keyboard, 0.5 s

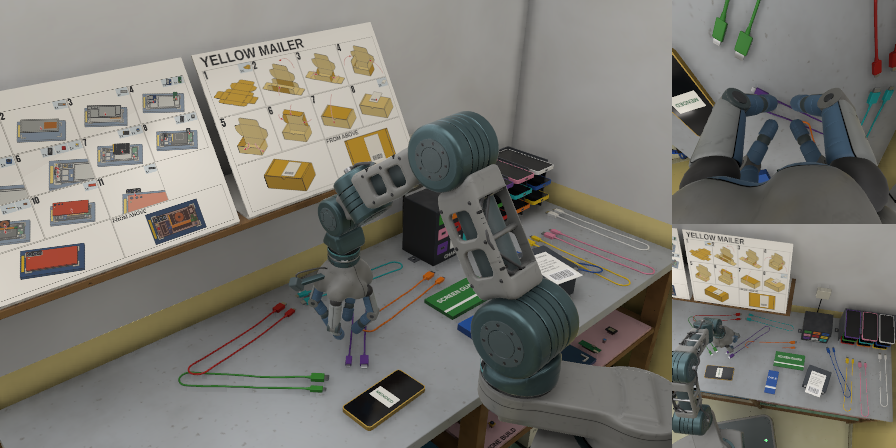R 4 782 1053, -1 99 11, 31 -10 94, 32, tips 0 -25 158, 25 0 157, 0 26 158, -26 0 157. Base. Camera 854, -1 47 88, 100 1 0

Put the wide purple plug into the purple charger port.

> d11 r2 s6 e43 j5
